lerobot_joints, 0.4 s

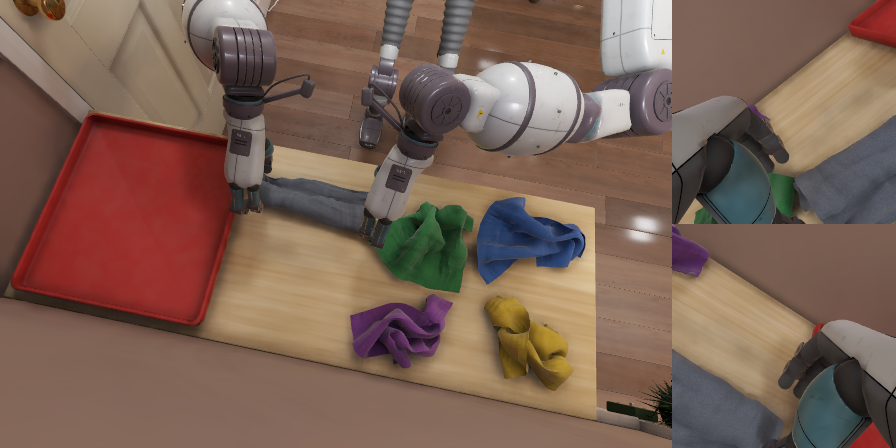R joints 53 46 -15 116 35 -89 33, 712 -347 74, -1 0 -100, 99 -10 -1, 62, tips 21 17 153, 30 99 154, 6 99 154. L joints 90 19 -67 105 31 -90 60, 734 -109 76, 0 0 -100, -98 18 0, 66, tips 21 -15 154, 30 -102 155, 6 -101 154. Torso joints 400. Base. Camera 980 -177 765, -29 -1 -96, -14 99 3
{"right_j1.pos": 53.5, "right_j2.pos": 45.6, "right_j3.pos": -14.6, "right_j4.pos": 116.3, "right_j5.pos": 35.3, "right_j6.pos": -88.8, "right_j7.pos": 33.3, "right_grip.pos": 52, "right_thumb_x.pos": 21.1, "right_thumb_y.pos": 16.8, "right_thumb_z.pos": 153.2, "right_index_x.pos": 29.9, "right_index_y.pos": 98.7, "right_index_z.pos": 154.4, "right_middle_x.pos": 5.5, "right_middle_y.pos": 98.9, "right_middle_z.pos": 154.4, "left_j1.pos": 89.6, "left_j2.pos": 19.0, "left_j3.pos": -66.7, "left_j4.pos": 104.5, "left_j5.pos": 31.1, "left_j6.pos": -90.4, "left_j7.pos": 59.9, "left_grip.pos": 56, "left_thumb_x.pos": 20.8, "left_thumb_y.pos": -14.8, "left_thumb_z.pos": 153.5, "left_index_x.pos": 29.5, "left_index_y.pos": -102.0, "left_index_z.pos": 155.1, "left_middle_x.pos": 5.6, "left_middle_y.pos": -100.5, "left_middle_z.pos": 154.4, "t1.pos": 400.2, "forward.pos": 0.0, "left.pos": 0.0, "turn_left.pos": 0.0}

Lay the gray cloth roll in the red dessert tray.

{"right_j1.pos": 53.4, "right_j2.pos": 45.6, "right_j3.pos": -14.6, "right_j4.pos": 116.3, "right_j5.pos": 35.3, "right_j6.pos": -88.8, "right_j7.pos": 33.3, "right_grip.pos": 52, "right_thumb_x.pos": 21.2, "right_thumb_y.pos": 16.5, "right_thumb_z.pos": 153.2, "right_index_x.pos": 29.9, "right_index_y.pos": 99.0, "right_index_z.pos": 154.4, "right_middle_x.pos": 5.6, "right_middle_y.pos": 98.9, "right_middle_z.pos": 154.4, "left_j1.pos": 89.6, "left_j2.pos": 19.0, "left_j3.pos": -66.7, "left_j4.pos": 104.5, "left_j5.pos": 31.1, "left_j6.pos": -90.4, "left_j7.pos": 59.9, "left_grip.pos": 70, "left_thumb_x.pos": 21.3, "left_thumb_y.pos": 13.8, "left_thumb_z.pos": 152.4, "left_index_x.pos": 21.8, "left_index_y.pos": -129.4, "left_index_z.pos": 153.1, "left_middle_x.pos": 8.0, "left_middle_y.pos": -56.5, "left_middle_z.pos": 96.2, "t1.pos": 400.2, "forward.pos": 0.0, "left.pos": 0.0, "turn_left.pos": 0.0}
